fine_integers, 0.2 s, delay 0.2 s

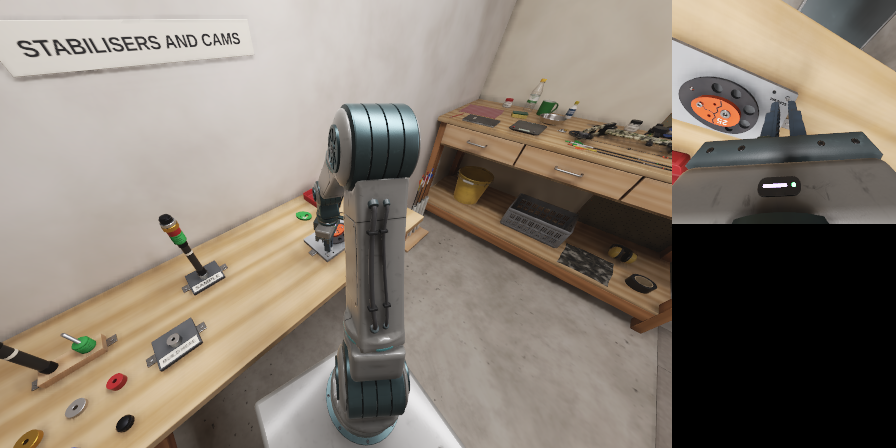R 454 -131 60, 0 1 -100, -67 74 1, 12. Base. Camera -6 109 644, 63 -37 -68, -51 -86 0
45409,-13125,6040,11292,-29315,-176,1170,0,0,0

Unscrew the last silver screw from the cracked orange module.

48933,-17677,7000,1024,-31392,-165,1170,-2,0,-3
